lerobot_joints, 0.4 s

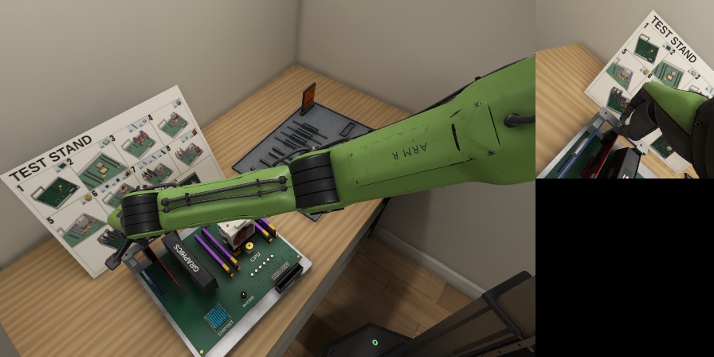R joints 20 33 61 -62 52, 522 -530 112, -4 -3 -100, 51 -86 1, 2, tips 12 34 124, 18 57 125, 6 45 69, -10 41 62. Torso joints 889. Base. Camera 390 -117 730, -25 -57 -78, -91 41 0
{"j1.pos": 20.1, "j2.pos": 32.9, "j3.pos": 61.4, "j4.pos": -62.1, "j5.pos": 52.5, "grip.pos": 2, "thumb_x.pos": 11.9, "thumb_y.pos": 34.4, "thumb_z.pos": 124.4, "index_x.pos": 17.5, "index_y.pos": 56.8, "index_z.pos": 125.5, "middle_x.pos": 6.1, "middle_y.pos": 45.1, "middle_z.pos": 69.4, "ring_x.pos": -9.9, "ring_y.pos": 41.3, "ring_z.pos": 62.2, "t1.pos": 888.9, "forward.pos": 0.0, "left.pos": 0.0, "turn_left.pos": 0.0}

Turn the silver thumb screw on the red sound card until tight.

{"j1.pos": 20.1, "j2.pos": 32.8, "j3.pos": 61.4, "j4.pos": -62.2, "j5.pos": 52.5, "grip.pos": 7, "thumb_x.pos": 16.5, "thumb_y.pos": 30.4, "thumb_z.pos": 124.6, "index_x.pos": 15.4, "index_y.pos": 62.2, "index_z.pos": 125.9, "middle_x.pos": 6.1, "middle_y.pos": 45.0, "middle_z.pos": 68.5, "ring_x.pos": -9.8, "ring_y.pos": 41.3, "ring_z.pos": 61.9, "t1.pos": 888.9, "forward.pos": 0.0, "left.pos": 0.0, "turn_left.pos": 0.0}
